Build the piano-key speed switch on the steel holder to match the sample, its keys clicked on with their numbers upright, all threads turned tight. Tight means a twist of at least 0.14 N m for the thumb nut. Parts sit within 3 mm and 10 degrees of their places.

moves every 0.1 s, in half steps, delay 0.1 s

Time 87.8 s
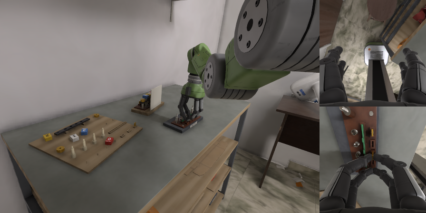C522 R537575414494600495577501436000t518493646i518507646m482506646r482495646e540516341 L436540268500600500517500598126t518574647i518426647m482426647r482574647e500504234

R503492498
R503494498494498506500
R502494499489498509500
R502498499491498508500
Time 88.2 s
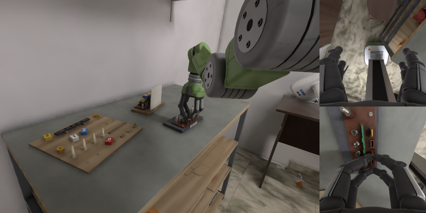C522 R537574414492599492577501437000t518493646i518507646m482506646r482495646e541515343 L436540268500600500517500598126t518574647i518426647m482426647r482574647e500504234

hold
R502504496
R502506496
R501506497
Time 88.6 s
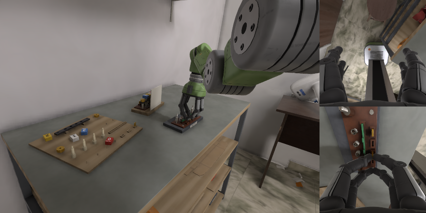C522 R537575414490599489578501437000t518493646i518507646m482506646r482495646e541515344 L436540268500600500517500598126t518574647i518426647m482426647r482574647e500504234

hold
hold
hold
Rt500507497i500490496m500490495r500510495
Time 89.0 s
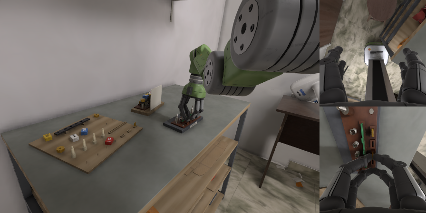C522 R537576414490599489578501437000t518493646i518507646m482506646r482495646e541515344 L436540268500600500517500598126t518574647i518426647m482426647r482574647e500504234

Rt500502499i500497499m500496499r500504499
Rt500499500i500501500m500501500r500499500
Rt500499500i500501500m500501500r500499500
Rt500498500i500502500m500502500r500498500
